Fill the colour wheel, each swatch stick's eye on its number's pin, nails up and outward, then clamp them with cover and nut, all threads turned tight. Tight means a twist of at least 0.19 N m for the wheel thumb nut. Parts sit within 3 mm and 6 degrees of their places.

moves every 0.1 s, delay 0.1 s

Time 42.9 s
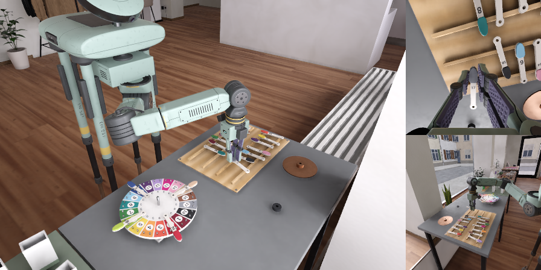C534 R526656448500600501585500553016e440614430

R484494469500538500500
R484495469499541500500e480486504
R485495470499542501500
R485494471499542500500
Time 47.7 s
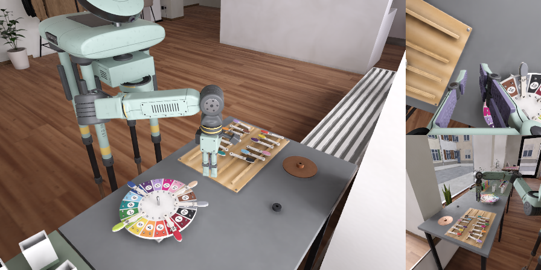C534 R508651428500600499473499404023e418601436

R517509565501520500500e521508494
R516510563501519500500e525507495
R514510558501516500500e526501498
R512512549501512500500e525502499
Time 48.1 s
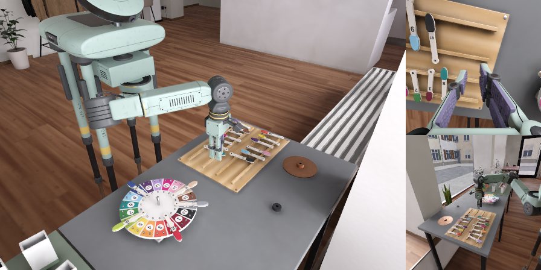C534 R515655457500600499446500416023e428603434

R510512539501508500500e524511496
R507512527501505500500e519514495
R505510517
R502507508
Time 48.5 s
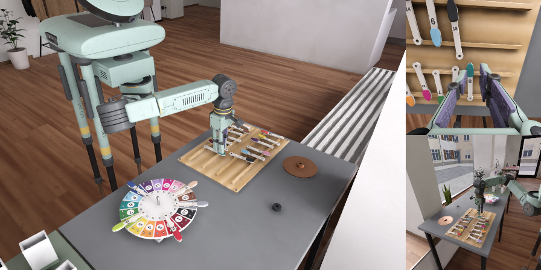C534 R518659469500600500439500421023e435606433

R501505503
hold
hold
hold
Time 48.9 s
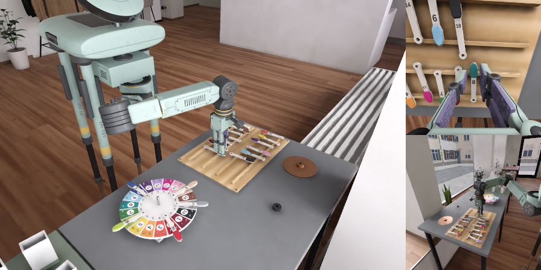C534 R518661470500600500439500421023e436606433

R500501499
R500503499
R499506499
R499508499
R499508499
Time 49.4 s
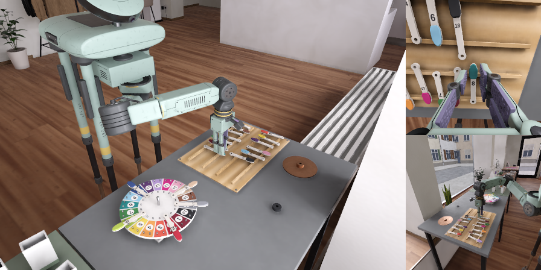C534 R518663470500600500439500421023e436607432

R500508499
R500506500
R500504500500500499489
hold
